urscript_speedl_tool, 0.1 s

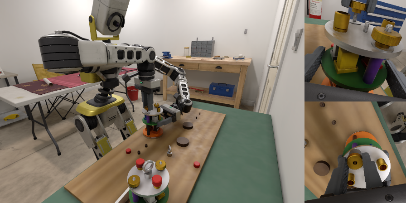R -25 259 609, 1 100 0, -65 0 76, 23. L -4 339 640, -83 9 -56, -56 0 83, 94. Base. Camera 424, -1 36 93, 100 2 0

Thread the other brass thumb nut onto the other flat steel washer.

speedl(in_tool([0.000, 0.000, 0.028, 0.00, 0.00, 0.00]), a=5) # right
rq_move(255) # right
speedl(in_tool([0.000, 0.000, 0.000, 0.00, 0.00, 0.00]), a=5) # left
rq_move(59) # left
set_base([0.000, 0.000, 0.00])
